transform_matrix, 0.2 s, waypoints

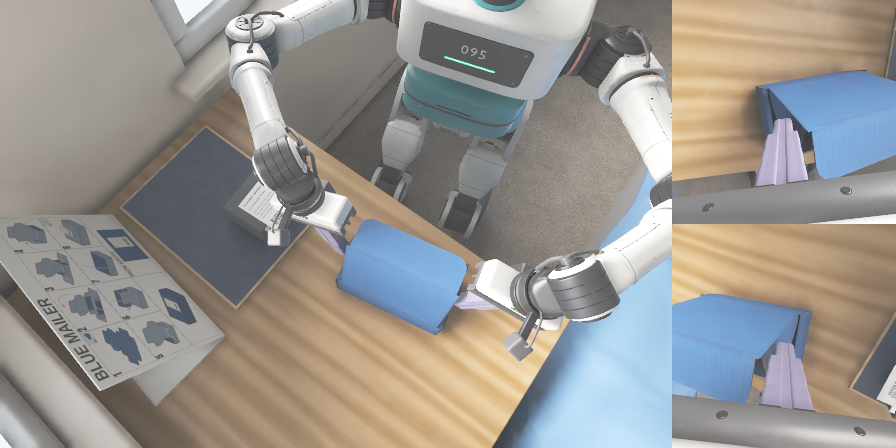R 559 -89 176, 2 33 -94, -3 -94 -33, 0. L 565 150 177, 0 -34 -94, -2 -94 34, 0. Base. Camera 778 39 932, -31 -19 -93, -42 91 -5
right matrix: 0.999 -0.030 0.018 0.559 -0.034 -0.942 0.334 -0.089 0.007 -0.334 -0.943 0.176; gripper: 0.000
left matrix: 1.000 -0.023 0.003 0.565 -0.021 -0.942 -0.336 0.150 0.011 0.336 -0.942 0.177; gripper: 0.000
base: 0.000 0.000 0.000

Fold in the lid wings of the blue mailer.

right matrix: 1.000 -0.025 0.006 0.525 -0.025 -0.940 0.341 -0.084 -0.002 -0.341 -0.940 0.148
left matrix: 1.000 -0.025 -0.011 0.529 -0.027 -0.939 -0.342 0.147 -0.002 0.342 -0.940 0.149
